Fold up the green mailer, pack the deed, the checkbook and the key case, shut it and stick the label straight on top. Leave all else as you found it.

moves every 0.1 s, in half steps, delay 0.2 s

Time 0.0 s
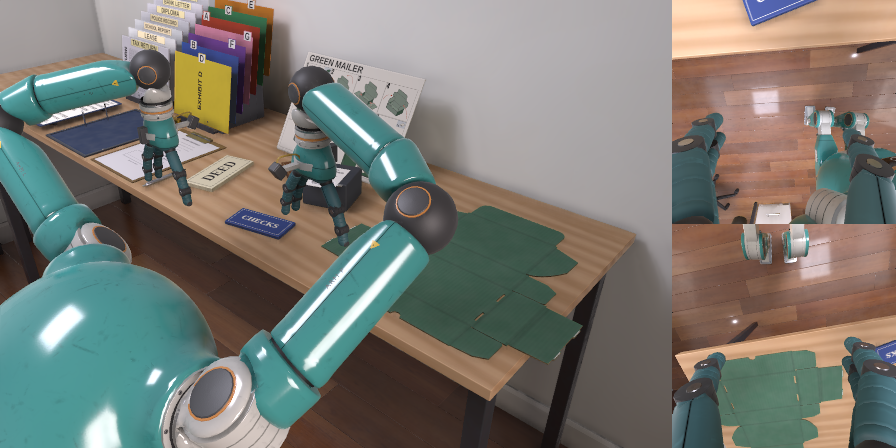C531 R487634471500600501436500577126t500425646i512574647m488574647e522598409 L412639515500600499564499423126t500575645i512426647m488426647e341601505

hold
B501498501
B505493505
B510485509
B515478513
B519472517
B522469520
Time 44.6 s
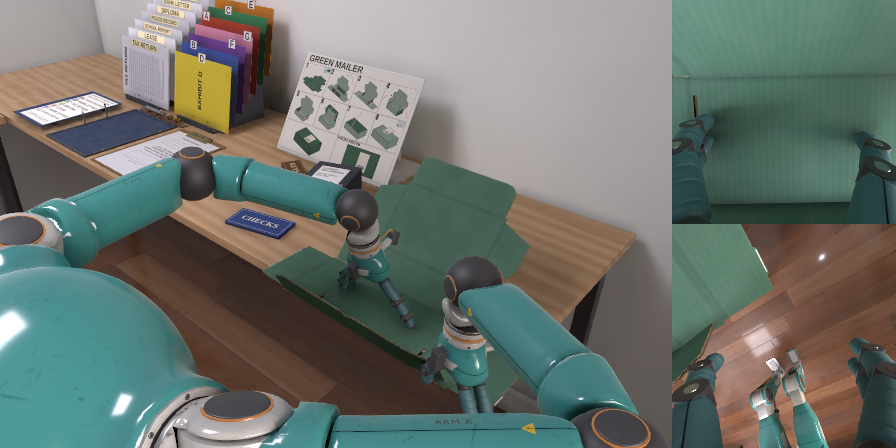C531 R540676402499600500536501407126t500423643i512579643m488580643e553611328 L515682475518597517566501425126t500585640i512418642m488415640e433618484

R488502576t500489495 Lt500496502
R467506569t500493496e494506573 Li500499500m500504502
R451510555 Lt500497502
R438514537i500501500
R444514516 Lt500498501i500499499m500503501
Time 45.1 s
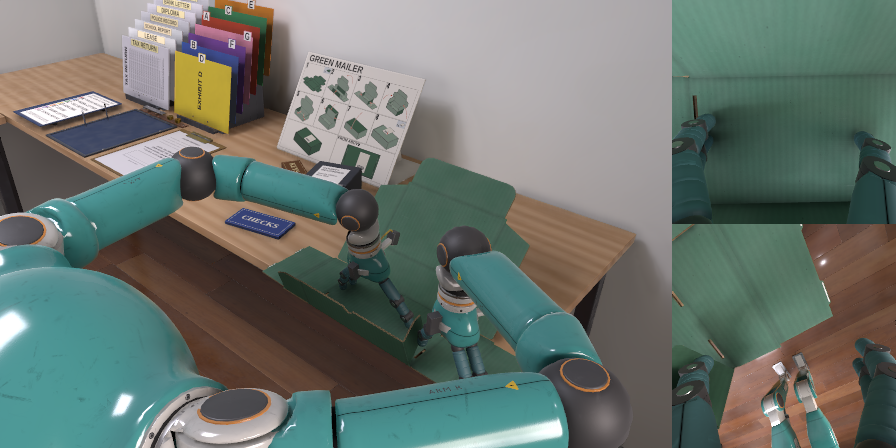C531 R539676422500600500536500407126t500414639i512582641m488583642e553615347 L515682475518597517566501425126t500585640i512419643m488415640e433618484

R460512503t500500499
R504498501500504500500t500501500
R553480505500510498500t500501501 Lt500497502m500503502
R584474497501514496500t500502502 Lt500493504i500503502m500506504
R594486479501514496500t500502502 Lt500490505i500506503m500508505
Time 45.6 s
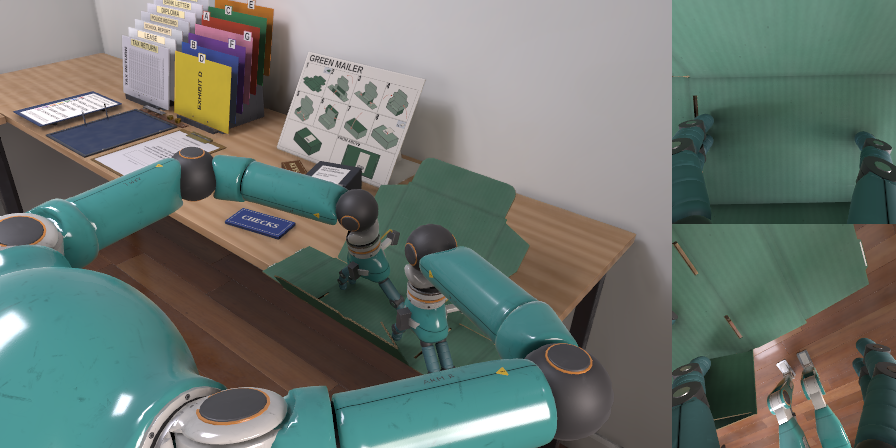C531 R531677425501600500534500406126t500413638i512583641m488583642e552617354 L515682475518597517567501425126t500585639i512418642m488416640e433618484

R597496473501514496500t500502501 Li500505502m500508504
R598500481501514496500t500502501 Lt500493503i500502500m500507503
R598502495499514496500 Lt500495502i500498499m500505502
R596502511499514496500 Lt500496502
R589504534501514496500 Lt500497502i500497499m500504502
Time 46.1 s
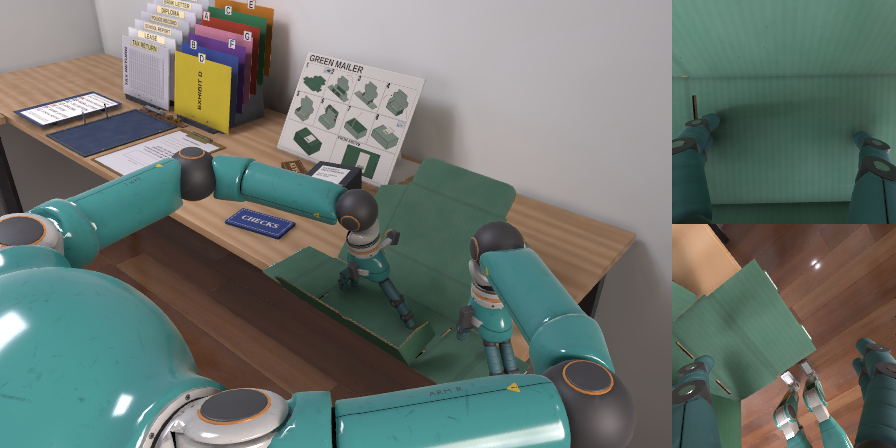C531 R556674420504600501521500402126t500416640i512583641m488583642e553614346 L515682475518597517566500425126t500584640i512423644m488415640e433618484

R580502556501514494500 Lt500494503i500501500m500506503
R559504567499510494500 Lt500493504
R537506564 Lt500494503i500501500
R511506553
R489506542
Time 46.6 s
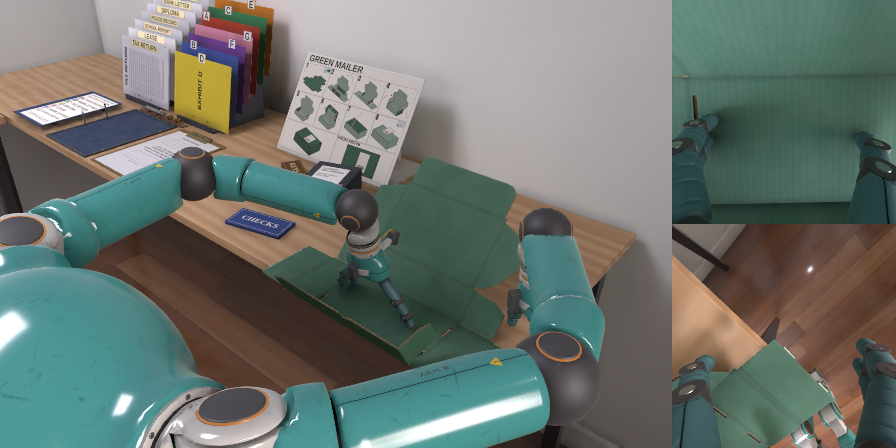C531 R576674432507600500510499400126t500416640i512583641m488583642e551617359 L515682475518597517566501425126t500585640i512422643m488415640e433618484

R472506520502500500500
R461508493e510496472 Lt500492504i500501501m500507504
R450506470e518490451 Lt500491504m500508504
R436500462 Li500502501
R423500470 Lt500492504i500501500
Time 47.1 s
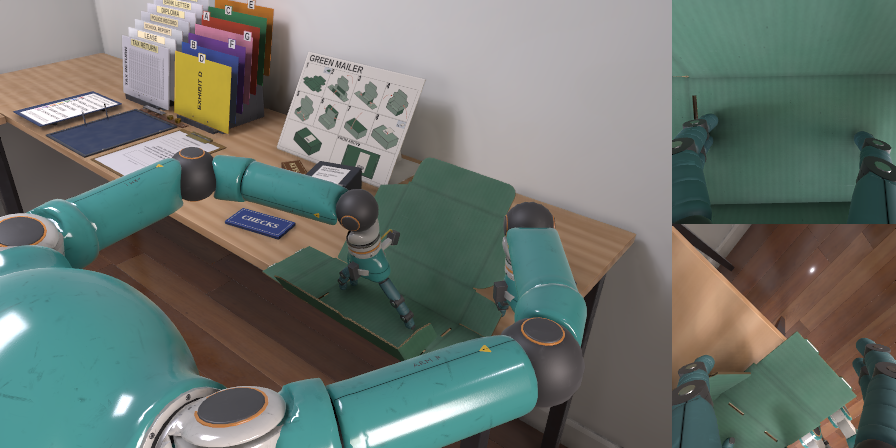C531 R571675437508600502509501400126t500415639i512583641m488583642e549617365 L515682475518597517566500425126t500585640i512422644m488415640e433619484

R424494492t500502501 Lt500493504i500499500m500507504
R425492514 Lt500495503i500498499m500506503
R430498532 Lt500496503i500497499m500505503
R444508548 Lt500497502i500497499m500504502
R462520562 Li500497499
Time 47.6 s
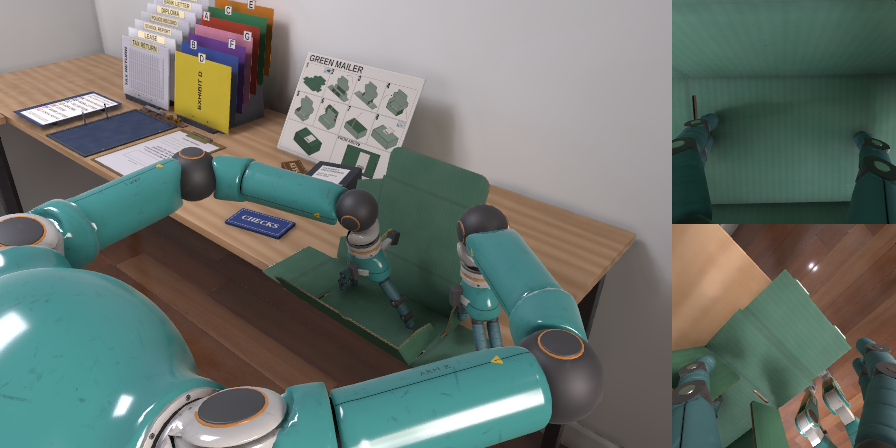C531 R554674433508600501509501400126t500416640i512583641m488583642e551615358 L515682475518597517566500425126t500584640i512422644m488415640e433619484

R481524557 Lt500498501i500498499m500503502
R495520539
R496506497500500500500 Li500499499m500502501
R485488448t500499500 Lt500498501
R485480415
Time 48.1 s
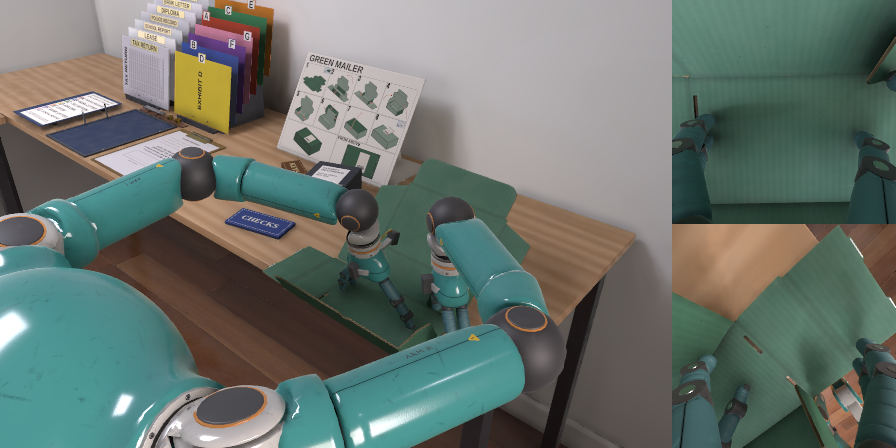C531 R544677445508600501510500400126t500417641i512583641m488583642e546618371 L515682475518597517567501425126t500585640i512419642m488416641e433618484

R495486404t500499500
R502494427
R503500465 Lt500497502i500501501m500503502
Lt500496502m500504502
hold
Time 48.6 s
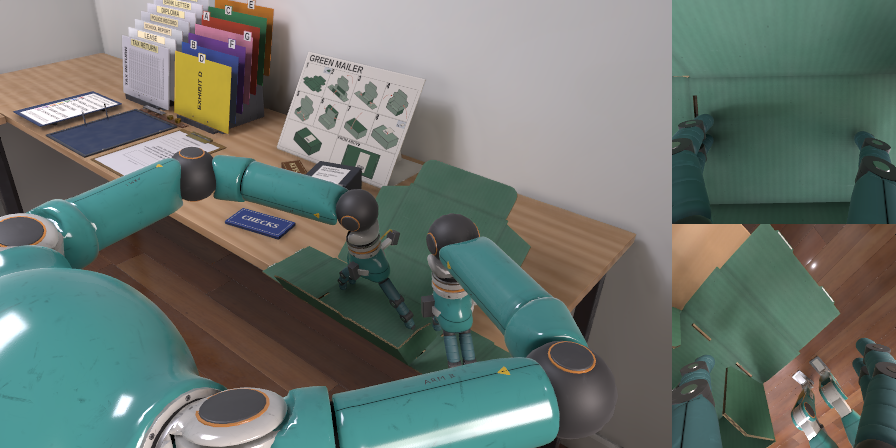C531 R542674426508600501510501400126t500416641i512583641m488583642e552615353 L515682475518597517566501425126t500585640i512418642m488415640e433619484

hold
Lt500497502m500503502
R502500502
R506502503
Li500499499
Lt500498501
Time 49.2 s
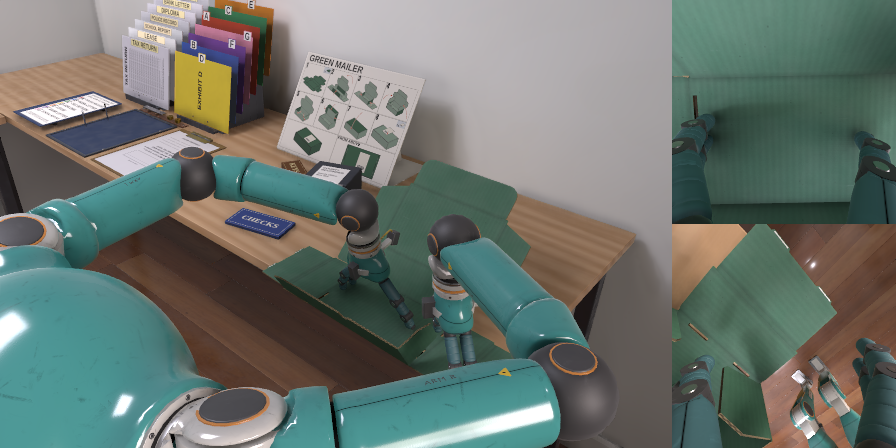C531 R542674426508600501509500400126t500416641i512583641m488583642e552615352 L515682475518597517566501425126t500585640i512419643m488415640e433618484

hold
hold
L498502500i500499500m500502501
L494476501t500499500i500498499m500501500
L479434507499492504500t500501499i500496498m500498499
L460400515495484505500t500504497i500496497m500496497
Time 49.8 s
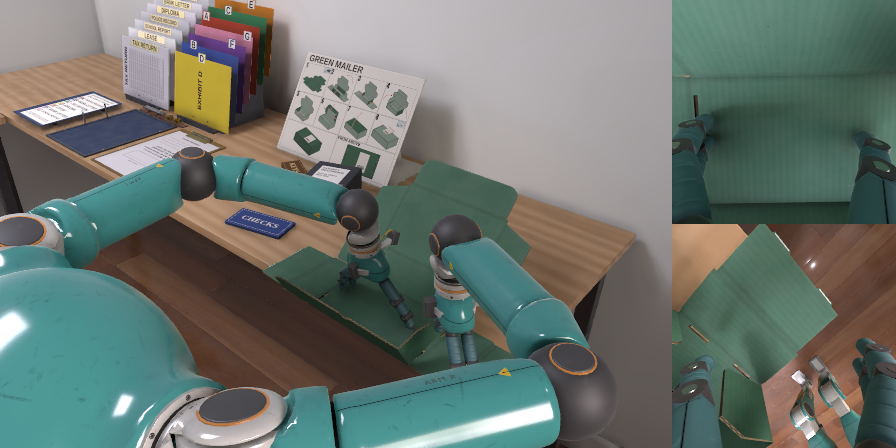C531 R543674426508600501509500400126t500416641i512583641m488583642e552615353 L515682475517597517566501425126t500585640i512418642m488416641e433618484

L433408525493480505500
R497498506500496498500 L414432534491480505500e424456534
R481494539501476494500e491492538 L396460540491480505500
R463488574503454492500 L387480543491480505500
R456484591505444489500 L383490544491480505500
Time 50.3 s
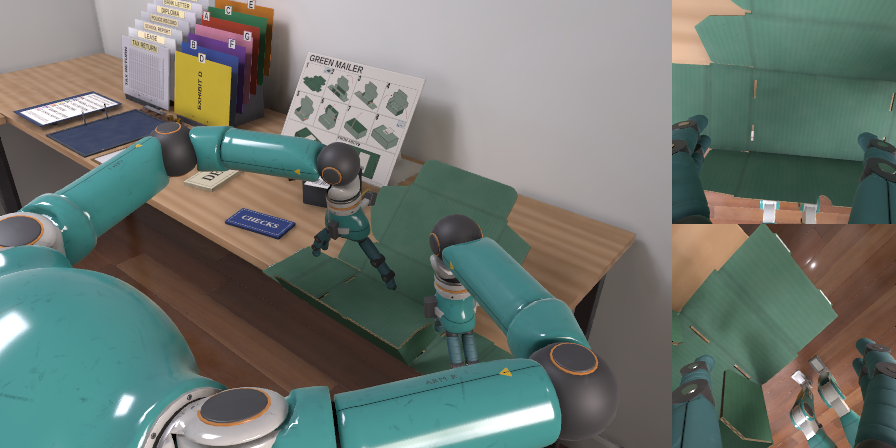C531 R543674426508600501510500400126t500416641i512583641m488583642e552615353 L504664478512598515574501433126t500588638i512414639m488414639e422607490

R456484593504442487500 L383494542491480507500
R458482592506442487500 L383494534491482505500
R456486591506442487500 L382498522491482505500
R456490591505452489500 L381504498493480505500
R459500584503466494500 L389516472493480505500
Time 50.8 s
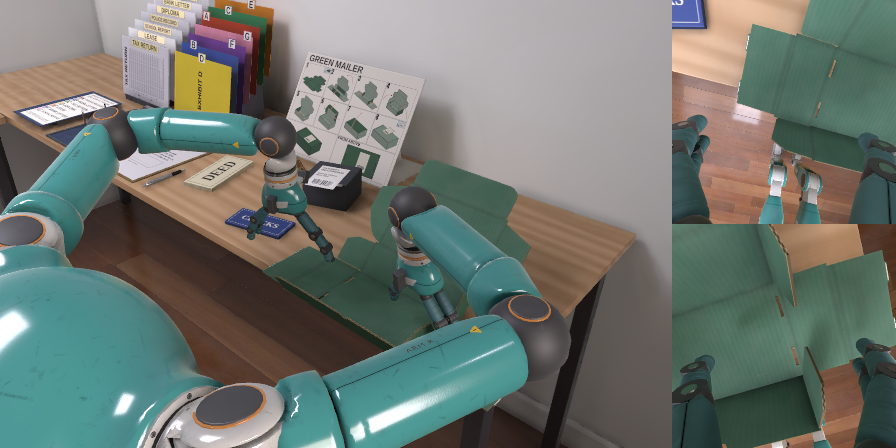C531 R533670447515598509551500414126t500416641i512583641m488583642e546614372 L473659489506599509585499448126t500588637i512414639m488413638e393604497

R472538558501482496500 L414548461491482505500
R487572526 L445574463491484505500e461508493
R499568506e497532504 L473556477495490505500e486508498
R500542500e500516498 L493518493498496502500
R498522502 L500500500
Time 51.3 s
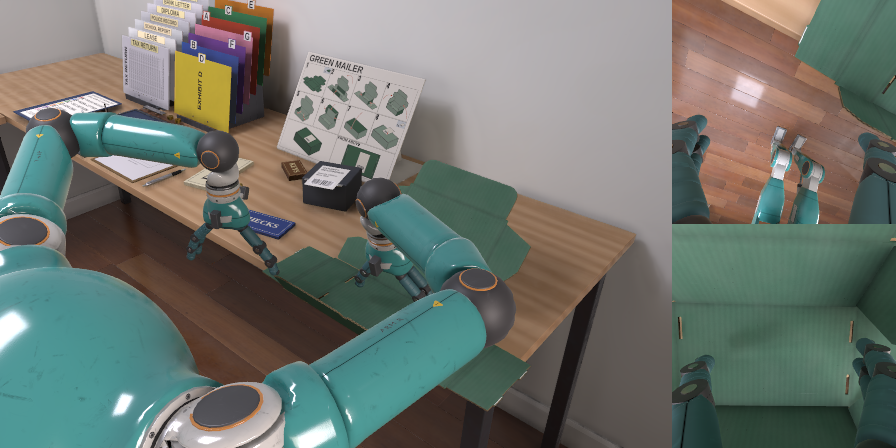C531 R523676467518597516576497435126t500416641i512583641m488583642e537618387 L444668484501600501594499465126t500588637i512413639m488413638e371604495

R500528498
R502518498t500501500
R502516498498500500500
Rt500502500
R502516498t500502501
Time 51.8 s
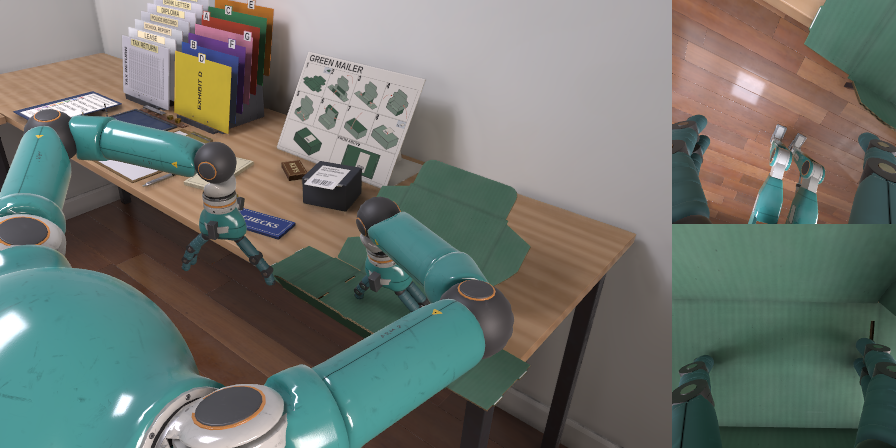C531 R524682467518597518576498435126t500415640i512583641m488584641e537621387 L443670483500600500594500467126t500588637i512413639m488413638e370605495

Rm500498501
Rt500503502m500497501
L502502502
L504502503
Rm500496502
Rt500504502
Rm500496503
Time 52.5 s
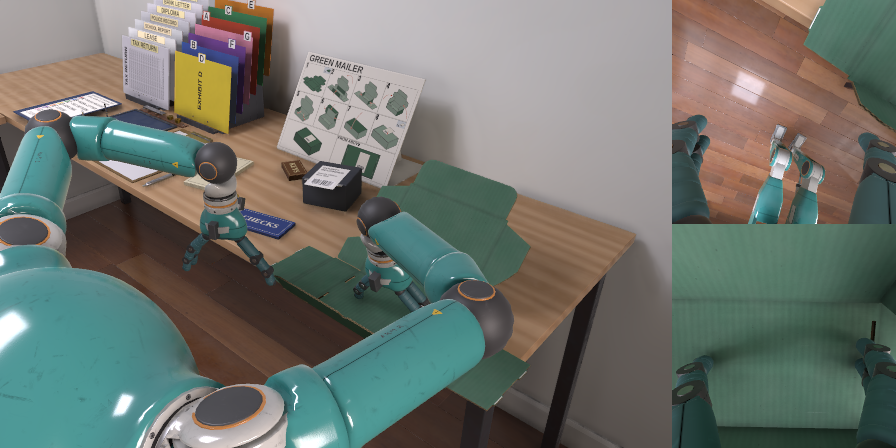C531 R523682468517597518576498435126t500415639i512583641m488585640e537621387 L443670483500600500594500467126t500588637i512413639m488413638e371605495

Rm500495503
Ri500497501m500498501 L510514511
Rt500507503i500495502m500495502 L526536531t500494503i500504502m500504502
Ri500495502 L545540546t500497502i500503502m500502502
Rt500508504i500496502m500494503 L562522552t500496503i500503502m500503502
Rt500511505i500495502m500491504 L572504539t500489505i500510504m500509504
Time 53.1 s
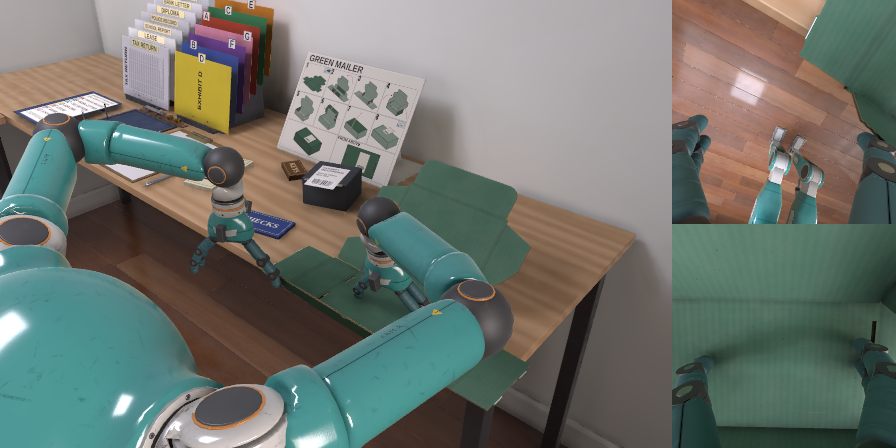C531 R523682468517597518576499435126t500415639i512580643m488585640e537621387 L447675487500600500594500467126t500585639i512415640m488415639e373607496

Rt500513506i500494502m500490504 L577496514t500478508i500518507m500518507
Rt500512506 L577496490t500482506i500515506m500515506
Rt500509505i500500501m500491505 L573500470t500512495i500492497m500494498e572506498
Rt500507503i500503499m500493504 L558508454t500522491i500487495e558504496
Rt500504502i500504498m500495503 L540514438t500523490e544508496
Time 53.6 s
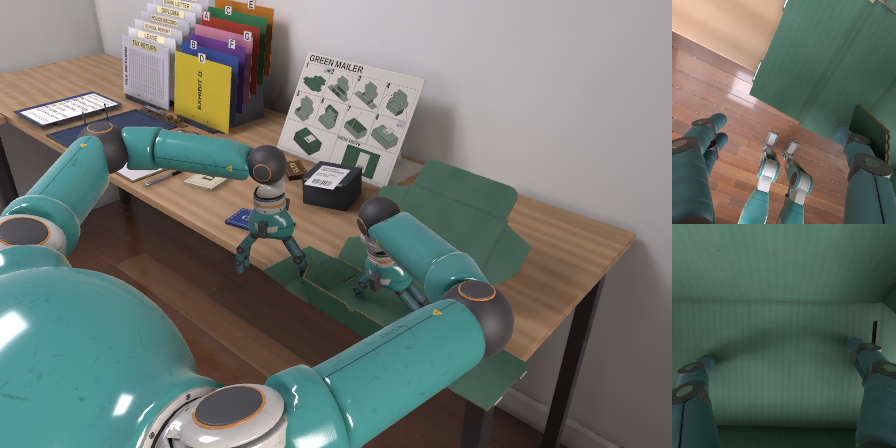C531 R523682468517597518576499435126t500417640i512575645m488584640e537621387 L466676492500600500594500467117t500565647i512431646m488430646e390612498

Rt500503502i500504498m500496503 L521514443t500515492e528508496
Rt500502501i500504498m500497502 L505516459e512508498
L502502502500498500500t500505497i500499500e500498500
Rt500502501i500502499 L505484550502492500500t500500499e494492501
Rt500501501i500502499m500498501 L499474585504486499500t500497501e484486500
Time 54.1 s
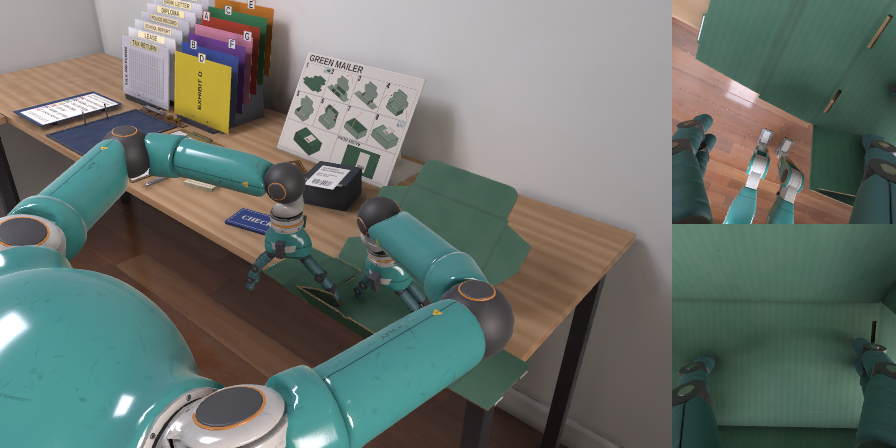C531 R523682468517597518576499435126t500416640i512580643m488584641e537621387 L473679479500600500594500467126t500592636i512418641m488418642e401613497

Rt500502502i500501500m500497502 L480482593504486499500t500493504
L471496597504486499500t500493504
Rt500503501m500498501 L475506596504486499500t500494504
Rt500502501 L493500600506486499500
L509500596504486499500
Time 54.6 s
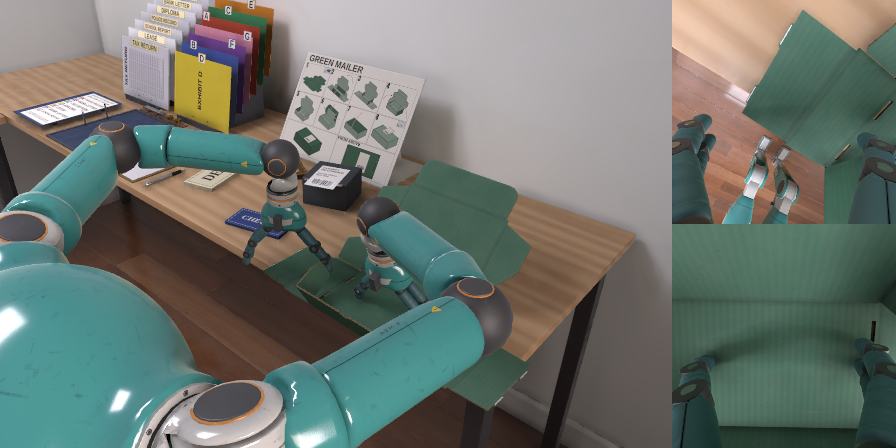C531 R524682468517597518576498435126t500415640i512582642m488584641e536620387 L469675501500600503598500478126t500586639i512417641m488418642e396611497

Rt500502501i500501500 L528502591504486499500
Rm500498501 L551502582506486499500
L563502562506488501500
Rt500501501 L562504538
L554504515
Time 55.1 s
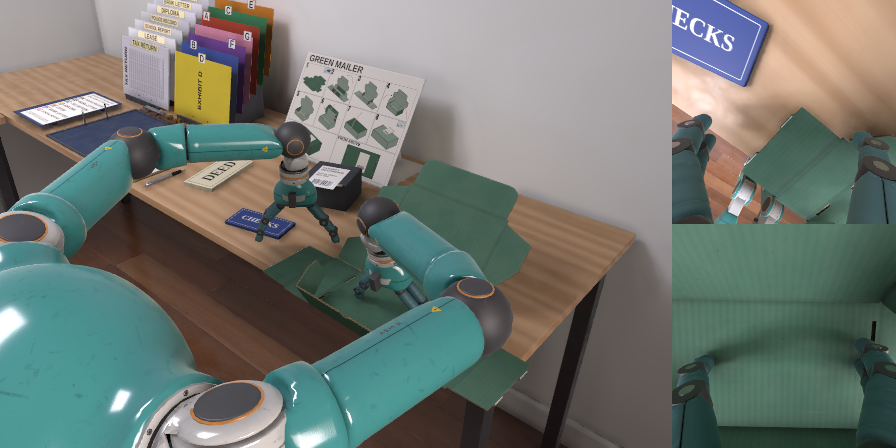C531 R524682468517597518576498435126t500415640i512583642m488584641e536620387 L476675525500600507600500491126t500584640i512417641m488418642e404613496

L541506492
L521506473
L497508462
L476506453500500498500
L466502440
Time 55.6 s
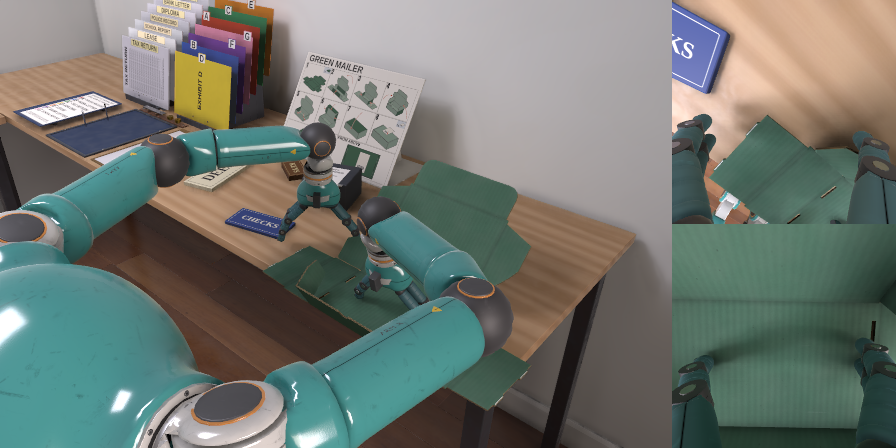C531 R524682468517597518576498435126t500415640i512583642m488584641e536620387 L486676525500600508600501493126t500584640i512417641m488418642e418615492

L474500425
Ri500500499 L494496422t500497502e482482504
L516488425e506482497
L531496431
L549504445
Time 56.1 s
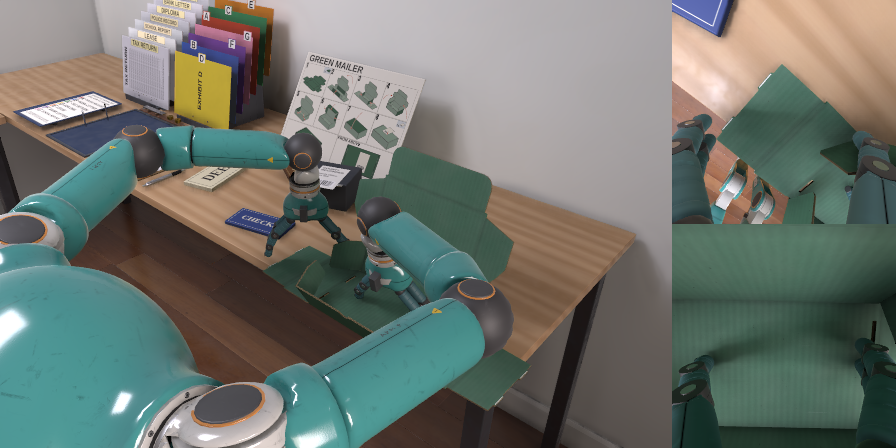C531 R524682468517597518576499435126t500415640i512582642m488585640e537620387 L481675508501600508600500493126t500584640i512417641m488418641e406612496

L559522460
L556524478
L539522493t500502499
L495506493
L439488480t500502498
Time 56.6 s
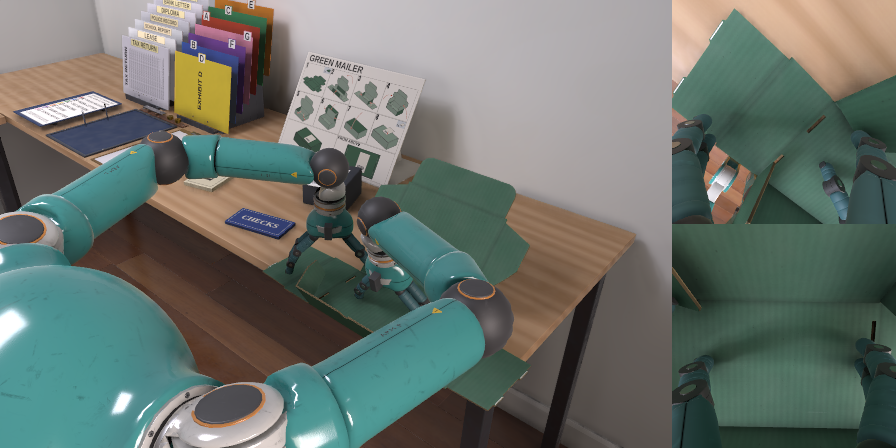C531 R524682468517597518576498435126t500415640i512583641m488584640e536620387 L493678496500600508600500493126t500582641i512417641m488418641e418614492

L399478485t500502499
L384480506t500501499
L385490532493500491500
L390500551481502476500t500499501
L391508559473502465500
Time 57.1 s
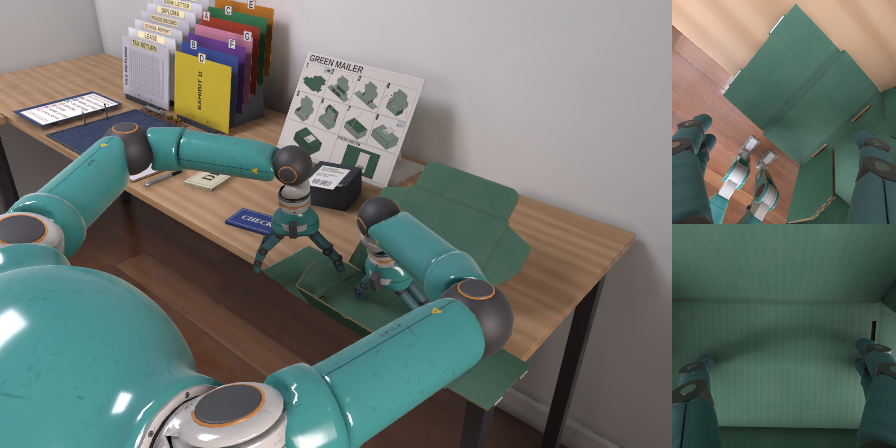C531 R524682468517597518576498435126t500415640i512583641m488584640e537620387 L473674495501600508600499492126t500585640i512417641m488418641e402611497

L392514553470502460500
L391520547468504458500
L393524543468504458500
L414546534470502460500
L450582517473502461500e472516488
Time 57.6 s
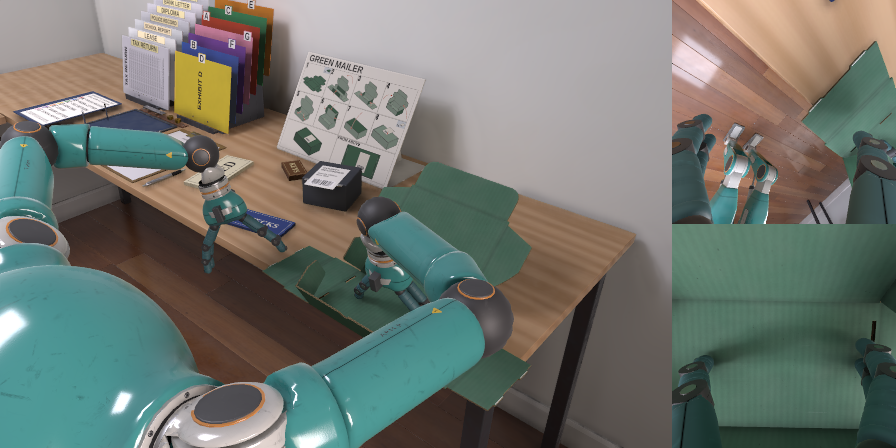C531 R524682468517597518576498435126t500415640i512583641m488585640e537620387 L445677508535592483593464495126t500584641i512417641m488418641e360609493

L480612505477502467500
L498620498487502478500
L501596494492500489500
L501550496
hold
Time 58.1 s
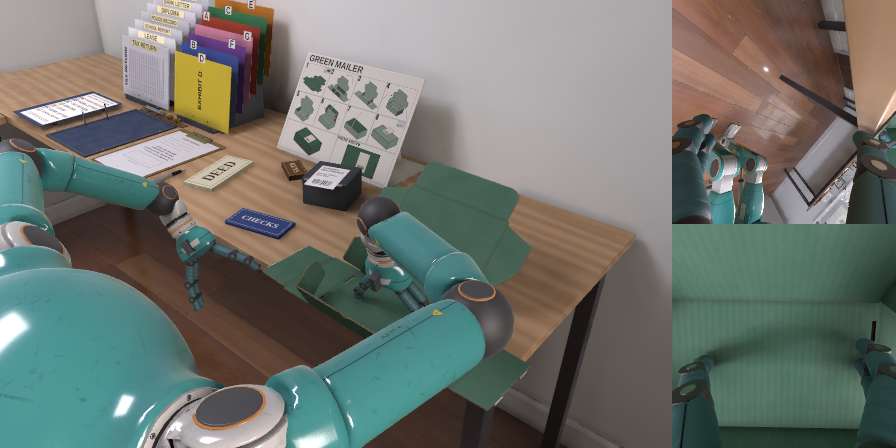C531 R523682468517597518576498435126t500415640i512583641m488585640e537621387 L436701511559574467579439504126t500584641i512417641m488418641e352616490

hold
hold
L502500500
hold
L502500500
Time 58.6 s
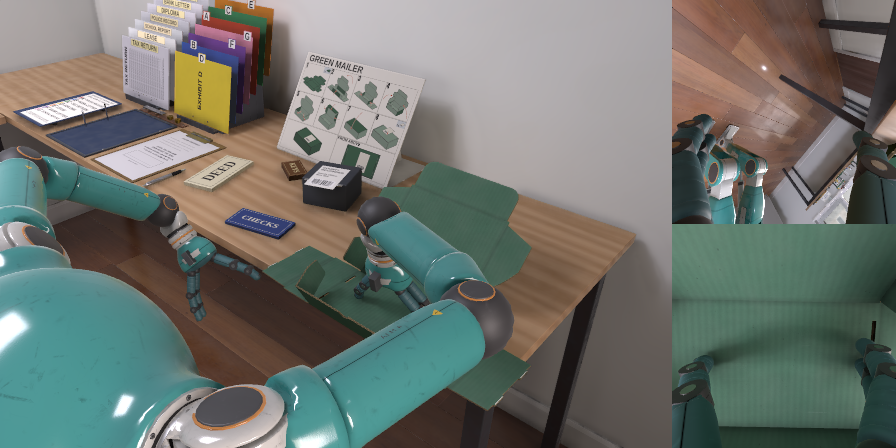C531 R523682468517597518576498435126t500415640i512583641m488585640e537621387 L436704510559573467579438504126t500584641i512417641m488418641e353620491

hold
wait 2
R502518498 L538494471t500490505i500509505m500507505
L569482446t500486505i500513505m500511505
R502520498 L561456458i500512504m500512504
L530432484t500493501i500510502m500512502
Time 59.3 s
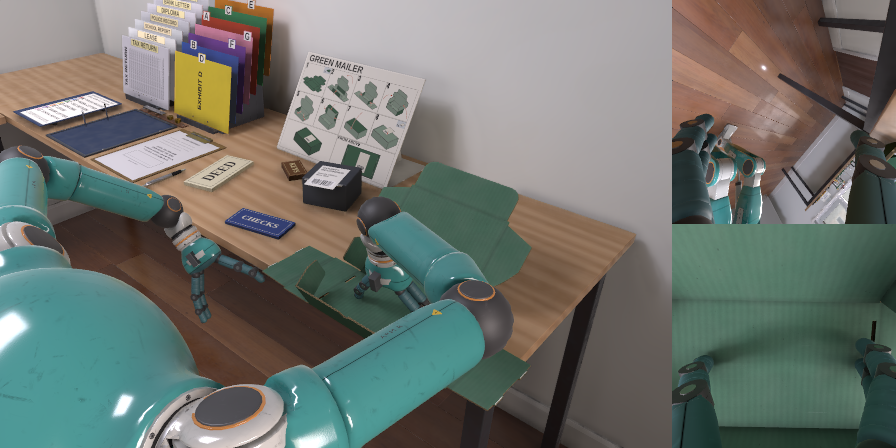C531 R523682468517597518576499435126t500415640i512583641m488585640e537621387 L441703506559573466579438505126t500579643i512421644m488420644e354620491

L516426498t500499500i500514501m500513501
L520430497500502500500t500499500i500513500m500512500
L531432504506506501500t500496500i500511500m500511500
L542432511515512504500t500491500i500511500m500511500
Rt500502501 L550434513521522509500t500491499i500512500m500512500e542484514
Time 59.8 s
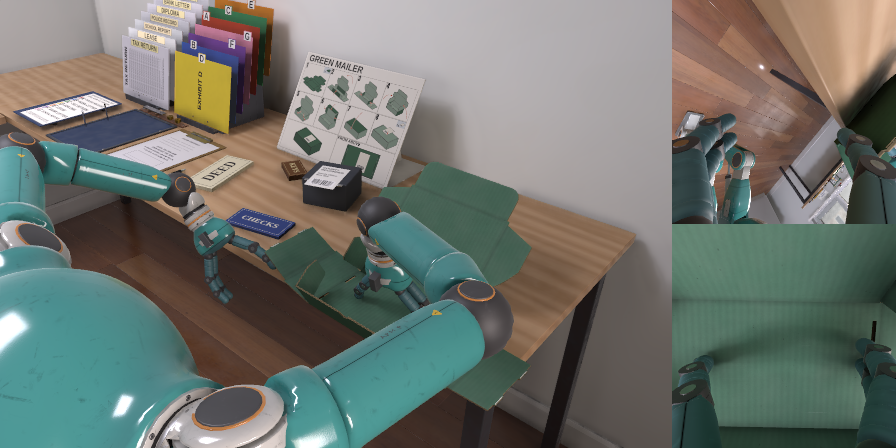C531 R523682468517597518576499435126t500415640i512583641m488585640e537621387 L449686502559574467579439503110t500568646i512442647m488441647e354614491

L554434515528526512500t500491499i500512500m500511500
L558438510532528514500t500492499i500512500m500511500
Rt500503502i500499501m500496502 L563442504534528514500t500492500i500512500m500512500
Rt500504502i500498501 L568446499532528514500t500491500i500512500m500512500
L570450493532530514500t500490500i500512500m500512500
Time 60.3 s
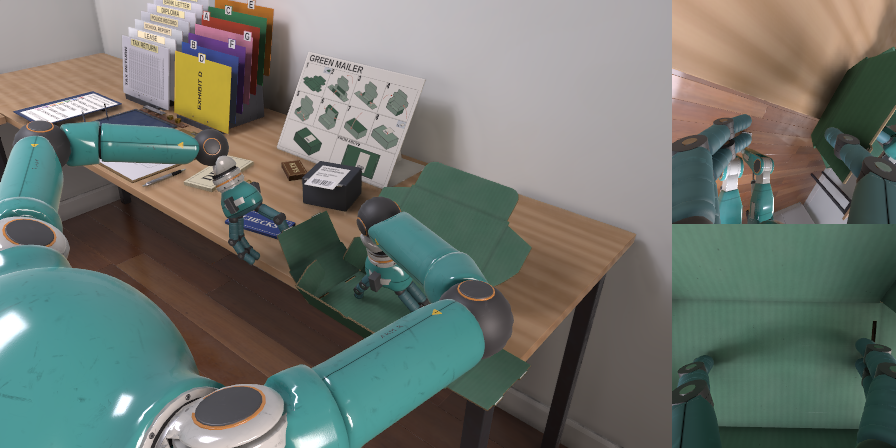C531 R523682468517597518576499435126t500415640i512583641m488585640e537621387 L462668504545586474582449472078t500553646i512458647m488457647e365610494

L571458488532530512500t500490500i500505500m500506500
L572464482532528512500t500491500i500505500m500505500
Rt500505503i500499501m500495503 L571470472532528514500t500488500i500504500m500504500
Rt500506503m500494503 L557482474528526510500t500492500i500501500m500501500e572476492
Ri500499501 L512514511510520497500t500494499i500506499m500507499
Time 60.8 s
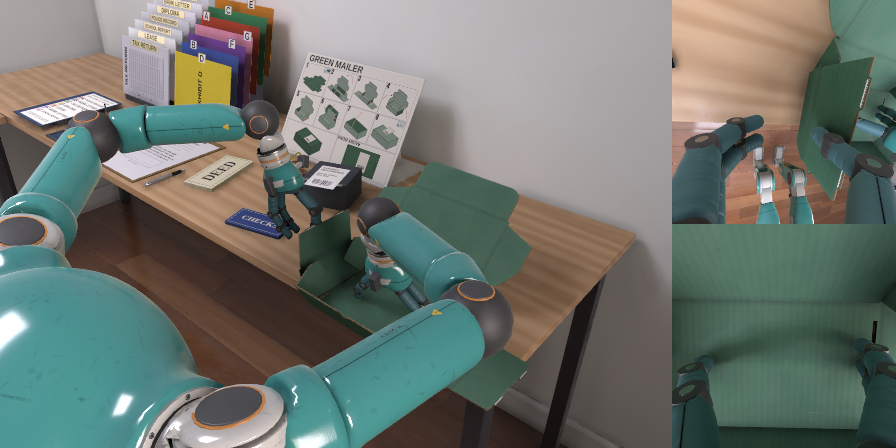C531 R523682468517597518576499435126t500415640i512581642m488585640e537621387 L480656501529595492574472439051t500538646i512471647m488470647e387606497

Rt500505502m500495503 L463544551490510485500t500488497i500512497m500513497
Rt500504502i500501500 L433562576477506479500t500482495i500516496m500516496
Rt500503502i500501499m500496502 L437558571477506479500t500500501i500496501m500496501
L462538545486502486500m500491502
Ri500501499m500496502 L488514518t500510503
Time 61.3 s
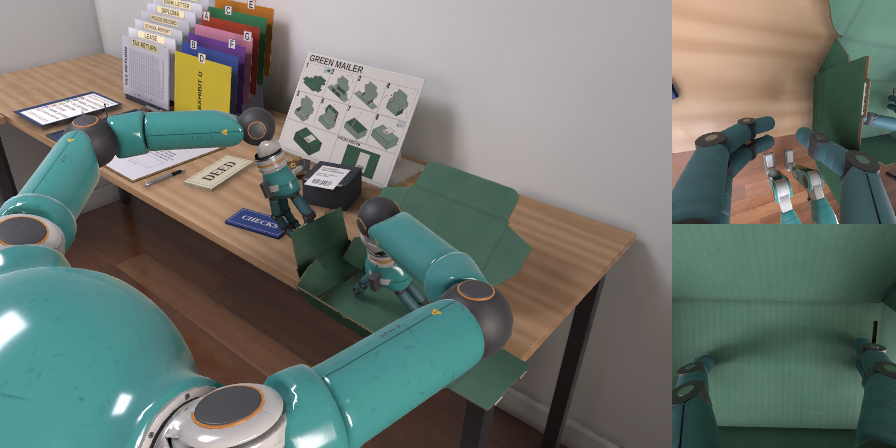C531 R523682468517597518576499435126t500415640i512581643m488585640e537621387 L476664510536592486562465430018t500519642i512484644m488484644e386608498

Lt500504501
Lt500501500
Rt500503501
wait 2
Rt500506503i500498501m500494503 L502504502
Rt500510505i500495502m500491504
Rt500512506i500493503m500489505
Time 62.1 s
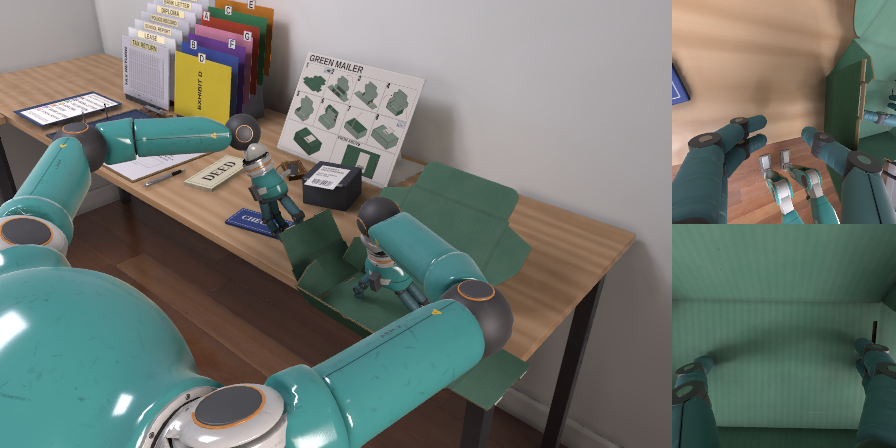C531 R523682468517597518576499435126t500415639i512581642m488585640e537621387 L473666513540590483561460431038t500528645i512473647m488473646e380612498

hold
hold
R503498496t500509504i500501500m500491504
R501474496t500499499i500509496m500501500
R494446499t500487491i500519490m500512493
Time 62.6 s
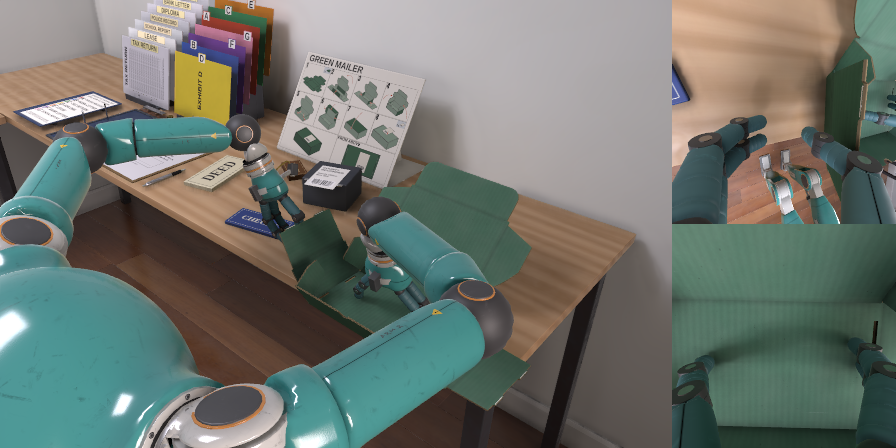C531 R523682468517597518576499435126t500416640i512576644m488585640e537621387 L473667513540590483561460431038t500528645i512473647m488473646e380612498

R486422500t500482487i500520488m500517489
R482414498
R484418500498506502500i500506495
R496442501496528515500
R510468499494552529500m500502499
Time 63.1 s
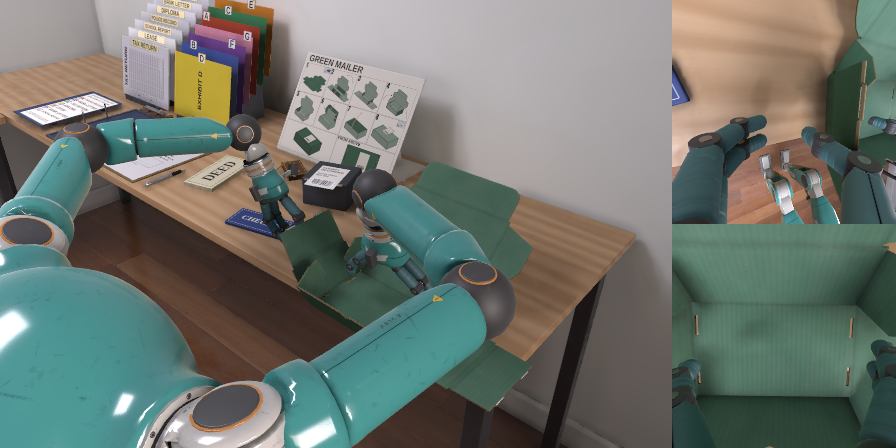C531 R521667467518597517576498435126t500404631i512596634m488595633e536613387 L473667513540590483561460431038t500528645i512473647m488473646e380612498

R521486493493566537500
R524494487493568539500
R526498482493566537500
R524500483493566537500
R524500481493566537500
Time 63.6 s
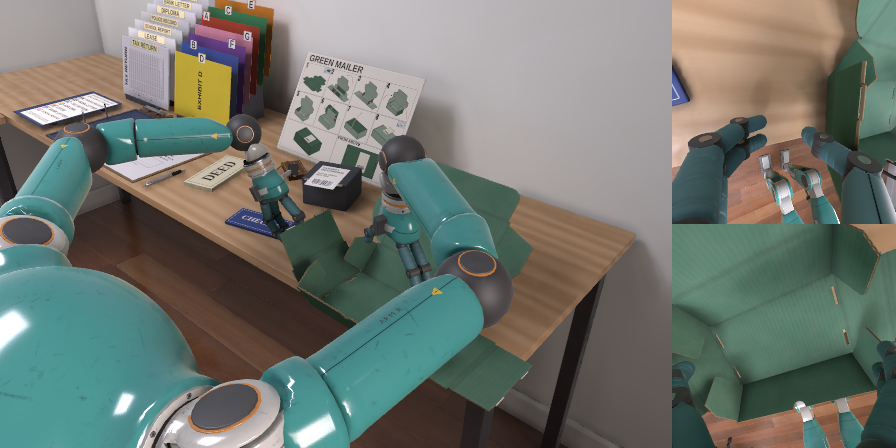C531 R523658466498600509539509408126t500402629i512597632m488597632e536611388 L473667514540590483561460431038t500528645i512473647m488473646e380612498

R526502480493566537500
R524502481493566537500
R521502479495564539500
R517504476504550546500
R512506472517536552500
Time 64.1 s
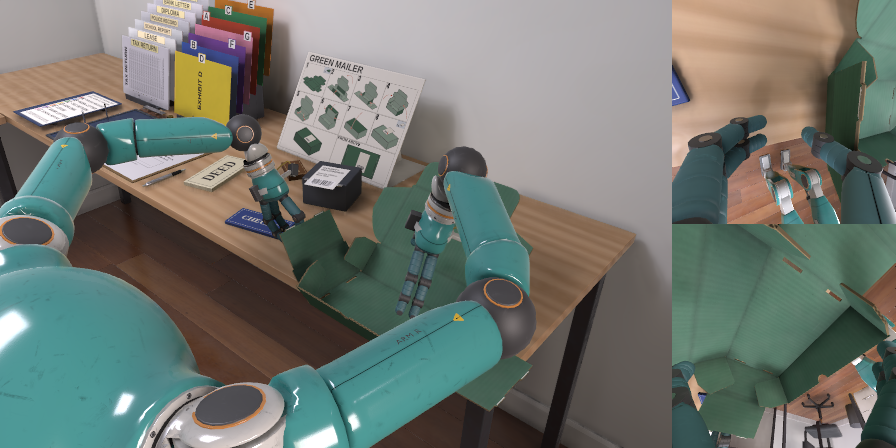C531 R529658461470594513475505403126t500402629i512597632m488598632e541616380 L473667514540590483561460431038t500528645i512473647m488473646e380612498

R512504470526528555500
R512500470528526557500
R514498472528526557500
R517498476528526557500e507562418
R520500487526528557500e497566436
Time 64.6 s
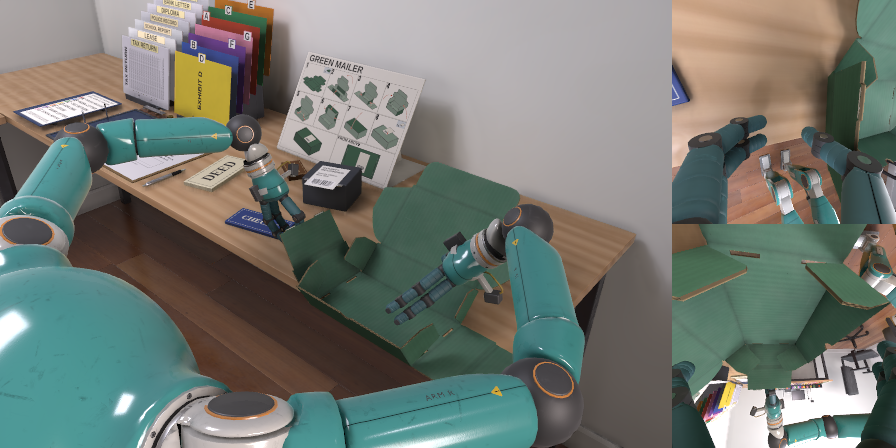C531 R531658454439568540443497418126t500402629i512597632m488598632e550630359 L473667513540590483561460431038t500528645i512473647m488473646e380612498

R526508499525526553500
R524530511519520540500
R518550516512512527500 L500500500
R498536502506504513500
R482514484504498501500
